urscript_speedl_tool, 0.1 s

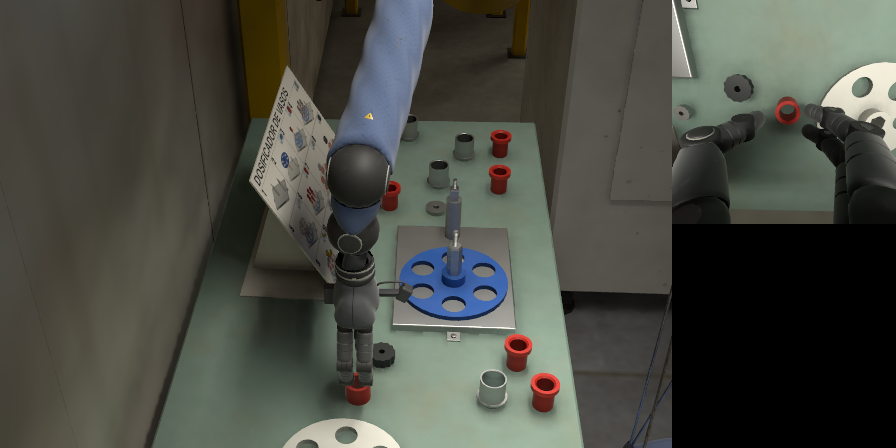R 3 1109 1116, 2 100 0, -11 0 -99, 50, tips 0 -37 176, 15 35 178, -15 36 178. Base. Camera 2009, -2 60 80, 100 3 0

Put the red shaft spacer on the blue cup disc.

speedl(in_tool([-0.004, 0.003, 0.029, 0.00, 0.00, 0.00]), a=5)
rq_move(171)
set_thumb([0.000, 0.000, 0.000])
set_index([0.000, 0.000, 0.000])
set_middle([0.000, 0.000, 0.000])
set_base([0.000, 0.000, 0.00])
